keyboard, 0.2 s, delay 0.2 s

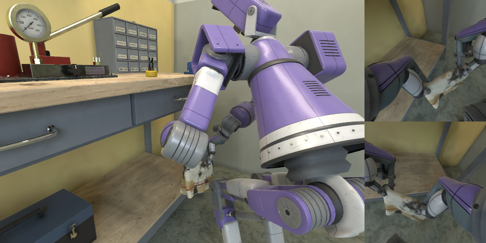R 127 442 848, -17 93 -33, -48 21 85, 3, tips 18 28 125, 17 47 124, 6 45 63, -11 43 56. L 25 442 800, 35 93 -8, 36 -21 -91, 2, tips 11 -29 124, 18 -46 124, 7 -45 63, -10 -43 56. Camera 939, 0 27 96, 100 -1 0

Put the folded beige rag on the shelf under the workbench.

R> f19 x3 L> f19 x2
